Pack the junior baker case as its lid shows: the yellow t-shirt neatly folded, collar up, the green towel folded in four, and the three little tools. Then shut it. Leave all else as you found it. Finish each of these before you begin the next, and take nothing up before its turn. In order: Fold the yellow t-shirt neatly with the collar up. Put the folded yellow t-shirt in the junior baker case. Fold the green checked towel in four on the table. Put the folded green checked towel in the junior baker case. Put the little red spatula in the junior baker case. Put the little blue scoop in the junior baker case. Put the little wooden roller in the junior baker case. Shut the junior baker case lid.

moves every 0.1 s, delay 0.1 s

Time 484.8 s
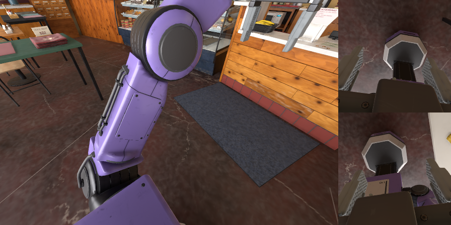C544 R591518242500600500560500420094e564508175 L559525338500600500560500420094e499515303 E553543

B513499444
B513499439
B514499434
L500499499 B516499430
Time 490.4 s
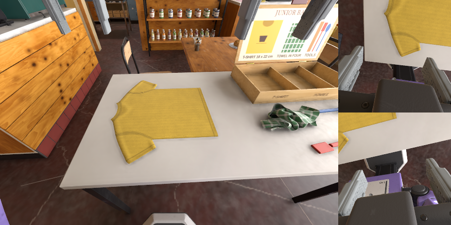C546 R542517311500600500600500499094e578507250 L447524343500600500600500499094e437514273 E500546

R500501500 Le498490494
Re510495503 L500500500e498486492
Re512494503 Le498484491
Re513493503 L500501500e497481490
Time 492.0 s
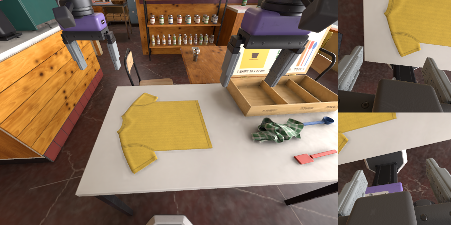C546 R542543312500600500600500499094e597517255 L447550343500600500600500499094e434507261 E500546

Re511485504 Le498474497
Re511485504 Le499474498
Re510485504 Le499475498
Re510485504 Le499475499
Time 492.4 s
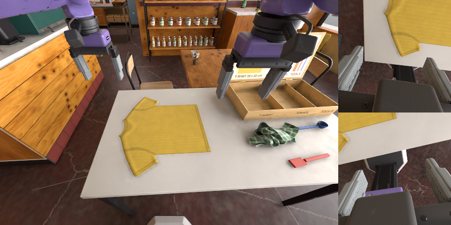C546 R542552312500600500600500499094e601520256 L446559343500600500600500499094e433507261 E500546

Re509485504 Le499475500
Re509485505 Le499475500
Re509485505 Le499475501
Re508485505 L500499500e499476501
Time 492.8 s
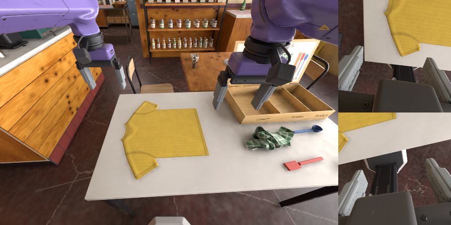C546 R542561312500600500600500499094e605524258 L446567343500600500600500499094e433507261 E500546

R500499500e506487504 Le500480502
Re505490503 Le500484501
Re504492502 Le500488501
Re503493502 Le500490501
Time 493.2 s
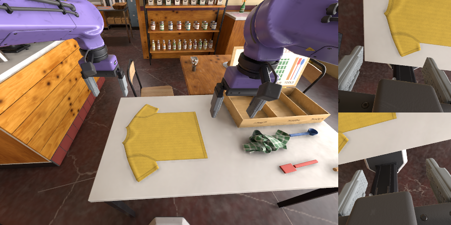C546 R542568312500600500600500499094e607526259 L447574343500600500600500499094e433507261 E500546

hold
L500499500
Re501498500 Le500497500
hold
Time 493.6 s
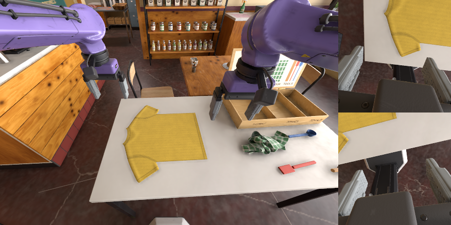C546 R542569312500600500600500499094e607527259 L447576343500600500600500499094e433508262 E500546

hold
hold
hold
R500505501500497500460 L501504497500503500460
R500511502500493500460 L503510493500506500460
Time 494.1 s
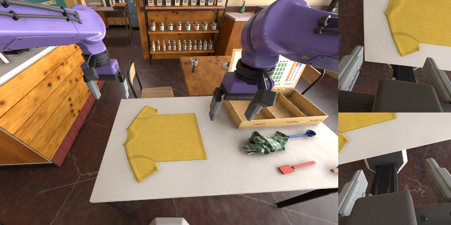C546 R542570312500600500600500500094e607527260 L447577343500600500600500498089e433508262 E500546

R500520503500488500460 L505518489500511500460
R500525504500485500500 L507524486500514500486
R499530505500482500500 L508528484500517500500
R499533506500481500500e507520515 L509531483500518500500
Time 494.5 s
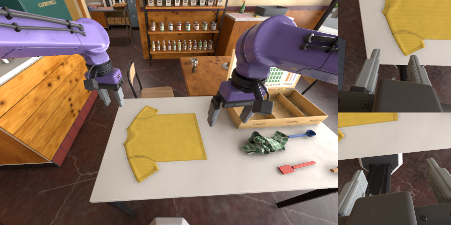C546 R542579313500600500599500517073e609531263 L449584339500600500598500482044e431507260 E500546

R499535506500480500471 L509532482500519500500
R500535506500480500500 L509532481500519500500
R500535506500479500500 L509532481500519500500
R500535506501479500500 L509532481500519500500
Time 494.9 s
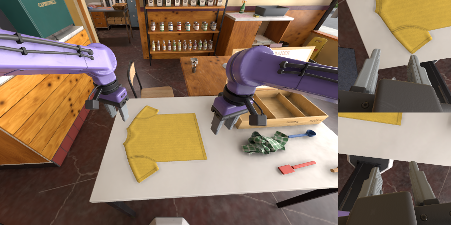C546 R542591315500600499591500541044e611538268 L452596332500600500591500459044e428507259 E500546

R500535506501479500500 L509532481500519500500
R500535506500480500500e505522512 L509532481500519500500
R500535506500480500500 L509532481500519500500
R499535506500480501500 L509532482500519499500
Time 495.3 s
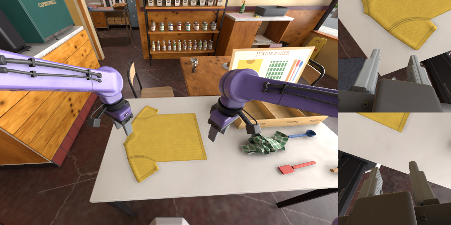C546 R542604318500600500577500563044e613546273 L455608325499600500579501439044e426508261 E500546

R500535506500480500500 L509532482500519499500
R499535506500480500500 L509532481500519500500
R499535506501480500500 L509532481500519500500
R500535506501479500500e501522509 L509532481500519500500
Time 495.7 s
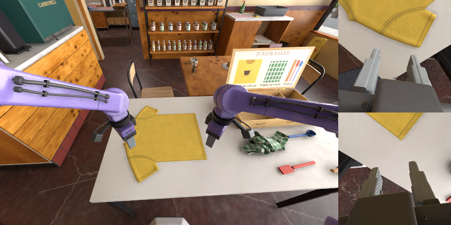C546 R542617320500600500559500581044e613552276 L458620319500600500562500422044e426510264 E500546

R500535506500479500500 L510532481500519500500
R500535507500480500500 L510532481500519500500
R500535507500480500500 L509532482500519500500
R500535506501480501500 L508533481500519500500
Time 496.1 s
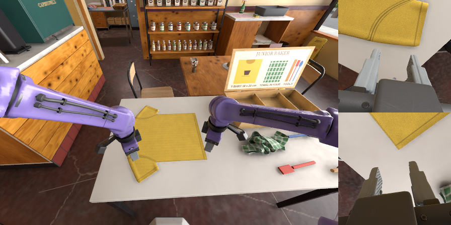C546 R542630322500600499536500593044e612559280 L462631312500600500542500409044e428512270 E500546

R500535506501479501500 L509532481500519500500
R500534506501480500500e498521507 L510532481500519499500
R500533506500481500500 L509530482500518499500
R499530505500482500500 L508528484500517500500
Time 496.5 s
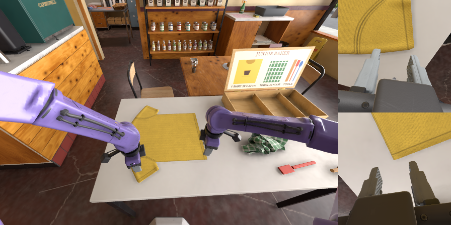C546 R542643325500600500512500599044e611567283 L465643305500600500519500402044e433516277 E500546

R499526504500485500500 L506523487500514500500
R500519503501489500500 L505518489500511500500
R500511501501494500500
L501504497
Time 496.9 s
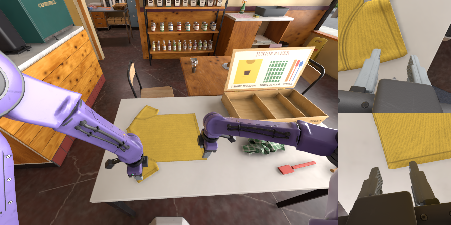C546 R542650326500600500496500600044e610570284 L467651301500600500505500400044e439519280 E500546

R500501500
hold
hold
R500502500 L500502500
R500505500 L499505500
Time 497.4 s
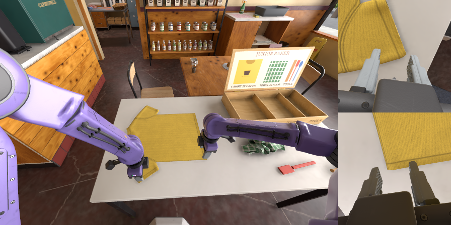C546 R542651326500600500496500600044e610571284 L467651301500600500505500400044e440519280 E500546

R500509500 L499509500
R501511500 L498512500
R501513500 L498514499
R501514500e500510501 L498514499500501500500
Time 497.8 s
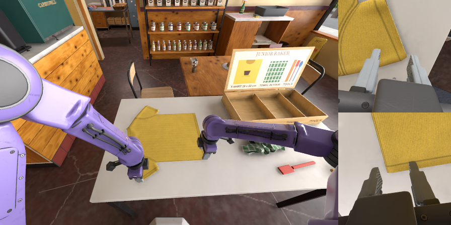C546 R542655326500600500496500600044e610572285 L466655301500600500505500400044e443521283 E500546

R500515500 L499514499
R500514500 L499513500
R500511500 L498511500
R501508500 L499509500
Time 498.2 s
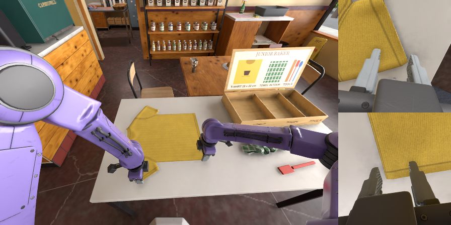C546 R542660326500600500496500600044e609575285 L466660301500600500504500400044e446525285 E500546

hold
R500502499
hold
hold
hold
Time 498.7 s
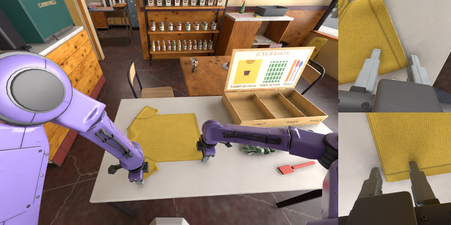C546 R542661326500600500496500600044e609576285 L466661301500600500504500400044e447525286 E500546

R500501500 L499501500
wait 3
R500501500 L500501500
hold
R500501500 L500501500
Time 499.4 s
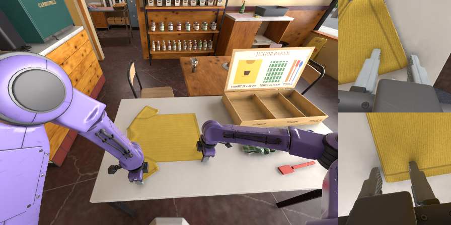C546 R542661326500600500496500600044e609576285 L466662301500600500504500400044e448526286 E500546

L500501500
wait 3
R500501500
R500502500 L500501500
hold
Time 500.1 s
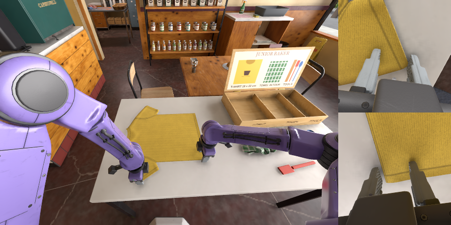C546 R542662326500600500496500600044e609576285 L466662301500600500504500400044e448526286 E500546

hold
L500501500
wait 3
R500502500 L500502500
hold
hold
R500502500499500500460 L500502500500500500490
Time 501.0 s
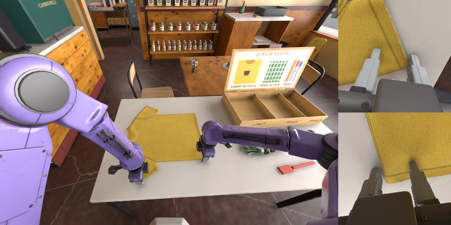C546 R542662326500600501496499600044e609576286 L466662301500600500504500400044e448526287 E500546

R500502500499500500460 L500502500500500500490
R500502500499500500490 L500502500500500500490
R500502500500500500495 L500502500499500500490
L500502500499500500490
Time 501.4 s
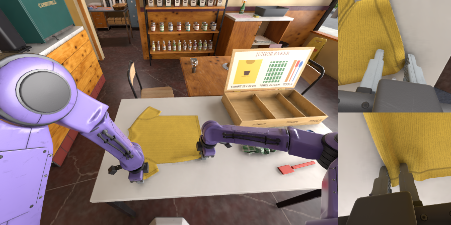C546 R542662326500600500496500600019e609576286 L466662301500600501504501400024e449526287 E500546

L500502500500500500490
L500502500500500500490
L500502500500500500493
L500502500499499500493
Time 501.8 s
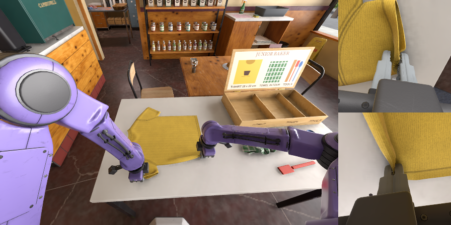C546 R542662326500600501496499600004e609576286 L466662301500600501504501400006e449526287 E500546

hold
L500502500500500500495
hold
hold
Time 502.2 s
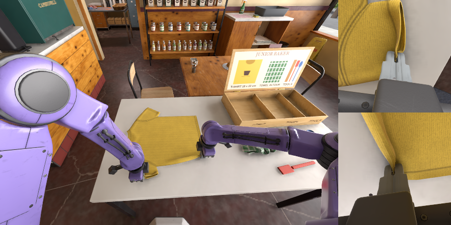C546 R542662326500600501496499600004e609576286 L466662301500600501504501400004e449526286 E500546

hold
R500500497499500500500 L500500497498500499500
R500497494 L500497494
R501495489498500500500 L500495489497500500500
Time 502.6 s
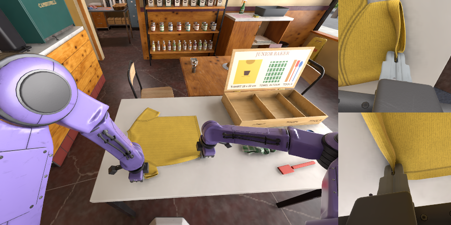C546 R542662326500600500496500600004e609576285 L466662301500600500504500400004e447526286 E500546

R501493486498500500500 L500493485496500500500e486496498
R501494483497500500500 L501494482495500500500
R501496481497500500500 L501496481494500500500
R501498481496500500500 L501498480493500500500
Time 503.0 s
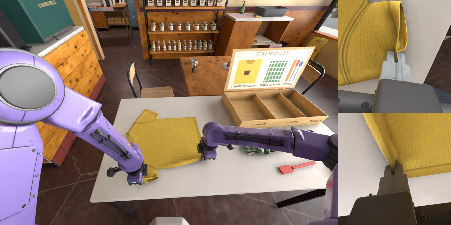C546 R543660320500600498496502600004e611574283 L466660295500600495504495400004e443524286 E500546

R501499480496500500500 L501498480492500499500
R501499479496500500500e505502495 L502498479492500499500
R501499478496500500500 L501499479493500499500
R501499478496500499500 L501499478493500500500
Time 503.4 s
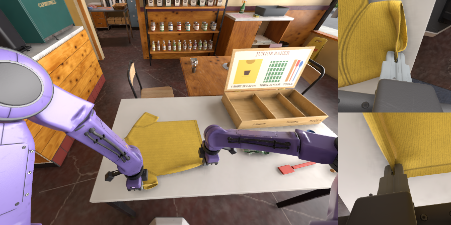C546 R543659313500600493496507600004e613574281 L466659288501599486504486401004e439525287 E500546

R501500478 L501499478493500500500
R501500478497500500500 L501499477493500500500
R501500477496500500500 L501500477493500500500
R501499477496500500500 L501500477493500500500
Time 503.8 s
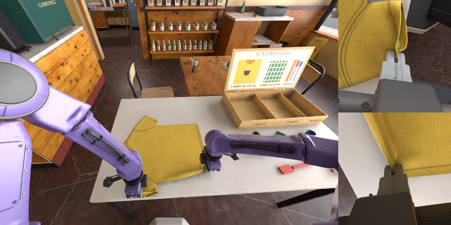C546 R543659305500599489496511599004e615574279 L467659280501598478504478403003e437526288 E500546

R502499477496500500500 L501499477493500499500
R501500477496500500500e505503494 L501499477493500499500
R501500478e505504494 L501500478494500499500
R501500482497500499500 L501500482495500500500
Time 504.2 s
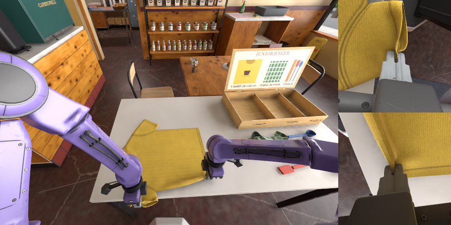C546 R544659297500599485496515599004e617574277 L467658272502595470504470405003e435528289 E500546

R501500486 L501500486496500500500
R500500492 L501500491
R500500496499500500500 L500500496
hold
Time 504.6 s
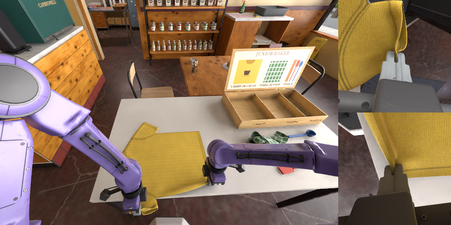C546 R544659292501599483496517598004e617574276 L467658267502594466504466406003e435529290 E500546

hold
hold
R500499501499500500500 L500496503
R500498502 L500492506499500500500
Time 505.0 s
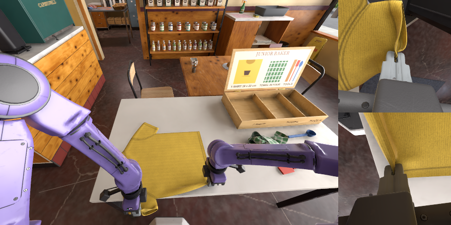C546 R544659292501598482496518598004e617574276 L467658267502594466504466406003e434529290 E500546

R499496504497500500500 L499486510
R499495504496500500500 L499483512498500500500
R499494505496500500500 L499480515
R500494506496500500500 L499480517498500500500
